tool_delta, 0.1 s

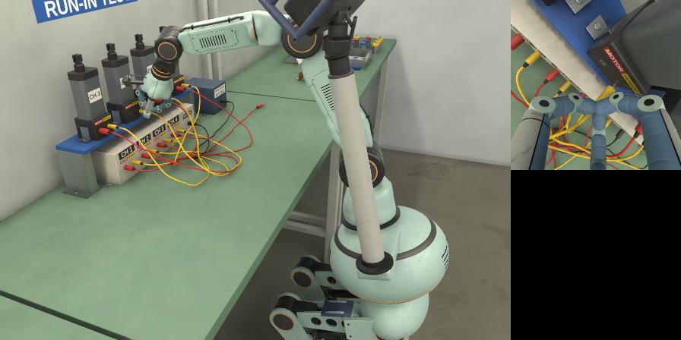R -333 468 1235, -42 86 28, 11 -26 96, 0, tips 0 -8 133, 7 3 129, -4 8 134. Base. Camera 631, -1 48 88, 100 3 0

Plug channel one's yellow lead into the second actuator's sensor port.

R502501501500502500499t500510493i493497495m513488487 B500500500
